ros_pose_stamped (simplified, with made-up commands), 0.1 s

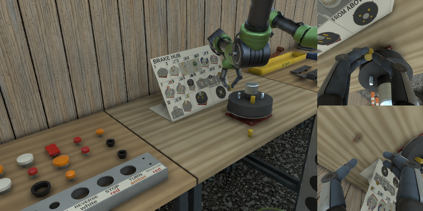R 457 -261 202, 0 0 -100, -80 60 0, 59, tips 0 -39 145, 12 38 146, -12 37 146. L 421 -46 111, 0 2 -100, -54 -84 -2, 5, tips 0 11 143, 12 -10 146, -12 -11 146. Base. Camera -415 961 618, 74 -52 -43, -59 -81 -5
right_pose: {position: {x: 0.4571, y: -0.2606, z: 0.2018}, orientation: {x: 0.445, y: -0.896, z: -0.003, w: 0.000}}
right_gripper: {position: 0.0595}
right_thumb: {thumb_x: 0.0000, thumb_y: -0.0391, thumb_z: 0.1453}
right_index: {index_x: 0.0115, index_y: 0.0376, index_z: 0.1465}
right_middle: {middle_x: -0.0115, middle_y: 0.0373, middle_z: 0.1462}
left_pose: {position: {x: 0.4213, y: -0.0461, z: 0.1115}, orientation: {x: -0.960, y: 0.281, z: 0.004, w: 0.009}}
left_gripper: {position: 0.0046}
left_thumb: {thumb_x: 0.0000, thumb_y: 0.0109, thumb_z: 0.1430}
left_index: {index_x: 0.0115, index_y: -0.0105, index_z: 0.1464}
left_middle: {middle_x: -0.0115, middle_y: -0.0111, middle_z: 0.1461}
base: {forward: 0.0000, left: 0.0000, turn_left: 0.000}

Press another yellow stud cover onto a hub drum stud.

right_pose: {position: {x: 0.4572, y: -0.2606, z: 0.2018}, orientation: {x: 0.445, y: -0.896, z: -0.002, w: 0.000}}
right_gripper: {position: 0.0597}
right_thumb: {thumb_x: 0.0000, thumb_y: -0.0389, thumb_z: 0.1452}
right_index: {index_x: 0.0115, index_y: 0.0379, index_z: 0.1465}
right_middle: {middle_x: -0.0115, middle_y: 0.0377, middle_z: 0.1462}
left_pose: {position: {x: 0.3838, y: -0.0290, z: 0.1607}, orientation: {x: -0.994, y: 0.106, z: 0.012, w: 0.039}}
left_gripper: {position: 0.0000}
left_thumb: {thumb_x: 0.0000, thumb_y: -0.0161, thumb_z: 0.1269}
left_index: {index_x: 0.0115, index_y: 0.0165, index_z: 0.1314}
left_middle: {middle_x: -0.0115, middle_y: 0.0159, middle_z: 0.1311}
base: {forward: -0.0001, left: -0.0001, turn_left: 0.000}
